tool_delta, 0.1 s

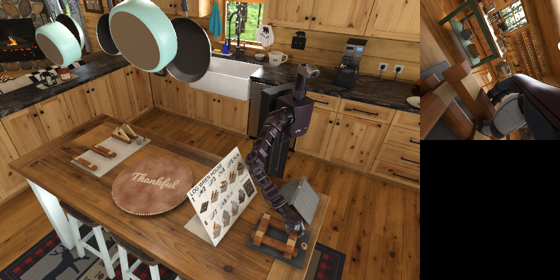R 364 1034 738, 1 90 -43, 87 -22 -43, 30, tips 13 18 105, 20 60 106, 5 60 106, -8 36 47, -18 35 43. Base. Camera 2043, -1 58 82, 100 1 0

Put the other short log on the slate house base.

R510495518500500500485t501513497i499494499m500494498r500500500l500500500 B500500500
